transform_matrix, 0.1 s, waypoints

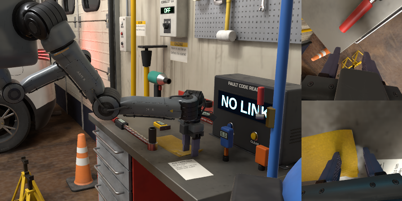R 446 -552 13, 2 4 -100, -44 -90 -4, 49. L 546 67 146, 37 6 -93, -92 -16 -37, 50. Base. Camera -638 -1143 493, 79 57 -22, 59 -81 0
right matrix: 0.897 -0.442 0.021 0.446 -0.442 -0.896 0.039 -0.552 0.001 -0.044 -0.999 0.013; gripper: 0.049
left matrix: 0.169 -0.915 0.366 0.546 -0.986 -0.160 0.056 0.067 0.007 -0.370 -0.929 0.146; gripper: 0.050
base: 0.000 0.000 0.000

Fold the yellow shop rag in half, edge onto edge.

right matrix: 0.897 -0.441 0.025 0.444 -0.442 -0.896 0.046 -0.551 0.002 -0.052 -0.999 0.012; gripper: 0.012
left matrix: 0.169 -0.915 0.366 0.545 -0.986 -0.160 0.056 0.067 0.007 -0.370 -0.929 0.146
